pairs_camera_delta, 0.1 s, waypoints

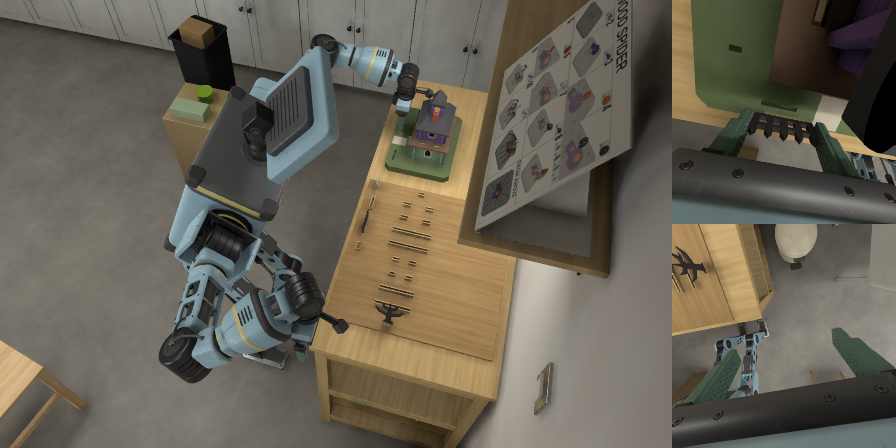R -61 260 1333, 2 55 83, -25 81 -53, 110. L 254 -399 2142, 0 56 83, -28 79 -54, 71. Base. Camera 1634, -1 -56 -83

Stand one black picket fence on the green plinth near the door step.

R: position x=+0 y=+0 z=-1 rotation rx=-0.3 ry=-0.4 rz=+0.3 | L: position x=+2 y=+1 z=+9 rotation rx=-0.1 ry=+0.1 rz=+0.4 grip=-10 | base forward=+0 left=+0 turn_left=+0.0
